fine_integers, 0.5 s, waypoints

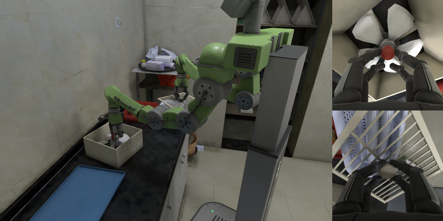R 506 -273 195, 0 0 -100, -87 -50 0, 6, tips 20 -10 145, 18 12 145, -18 8 145, -18 -10 145. L 633 199 100, 0 0 -100, 89 -45 0, 24, tips 19 20 147, 18 -20 147, -18 -13 145, -18 13 145. Base. Camera -237 934 788, 53 -73 -43, -81 -58 0
50597,-27300,19541,27186,-15742,-74,610,1983,-1024,14488,1842,1186,14530,-1842,838,14536,-1842,-1031,14548,63282,19922,10037,26724,16467,33,2386,1872,2010,14702,1842,-1976,14680,-1842,-1300,14486,-1842,1278,14491,0,0,0

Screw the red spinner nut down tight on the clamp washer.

50562,-27298,19608,27181,-15739,-46,0,1482,1377,13181,2342,-2913,11430,-1342,-2762,11733,-1242,2569,12148,62364,21547,10040,31434,-229,-63,827,1792,783,14282,1942,-420,14124,-1842,-559,14146,-1842,537,14152,0,-6,3
